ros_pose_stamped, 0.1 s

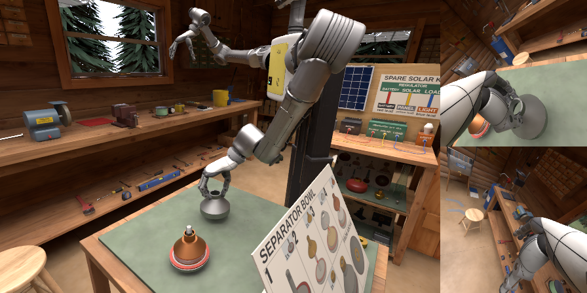R 565 -300 569, 1 0 -100, 100 0 1, 104, tips 9 -10 133, 25 112 135, 7 113 135, -11 113 131. L 445 392 110, 0 0 -100, -100 5 0, 34, tips 14 -25 134, 25 -76 135, 6 -75 136, -11 -71 131. Base. Camera 521 1078 525, -12 -94 -33, -99 12 2
right_pose: {position: {x: 0.5649, y: -0.3000, z: 0.5692}, orientation: {x: 0.707, y: 0.707, z: 0.001, w: 0.003}}
right_gripper: {position: 0.1037}
right_thumb: {thumb_x: 0.0088, thumb_y: -0.0100, thumb_z: 0.1331}
right_index: {index_x: 0.0249, index_y: 0.1122, index_z: 0.1349}
right_middle: {middle_x: 0.0065, middle_y: 0.1127, middle_z: 0.1353}
right_ring: {ring_x: -0.0114, ring_y: 0.1131, ring_z: 0.1313}
left_pose: {position: {x: 0.4453, y: 0.3923, z: 0.1098}, orientation: {x: 0.689, y: -0.725, z: 0.000, w: 0.000}}
left_gripper: {position: 0.0340}
left_thumb: {thumb_x: 0.0145, thumb_y: -0.0255, thumb_z: 0.1339}
left_index: {index_x: 0.0247, index_y: -0.0760, index_z: 0.1352}
left_middle: {middle_x: 0.0063, middle_y: -0.0753, middle_z: 0.1357}
left_ring: {ring_x: -0.0109, ring_y: -0.0706, ring_z: 0.1309}
base: {forward: 0.0000, left: 0.0000, turn_left: 0.000}

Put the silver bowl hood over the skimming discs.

right_pose: {position: {x: 0.5645, y: -0.3001, z: 0.5693}, orientation: {x: 0.707, y: 0.707, z: 0.001, w: 0.002}}
left_pose: {position: {x: 0.4593, y: 0.4211, z: 0.1351}, orientation: {x: 0.689, y: -0.725, z: -0.001, w: 0.001}}
left_gripper: {position: 0.0192}
left_thumb: {thumb_x: 0.0164, thumb_y: -0.0517, thumb_z: 0.1260}
left_index: {index_x: 0.0230, index_y: -0.0615, index_z: 0.1313}
left_middle: {middle_x: 0.0063, middle_y: -0.0650, middle_z: 0.1323}
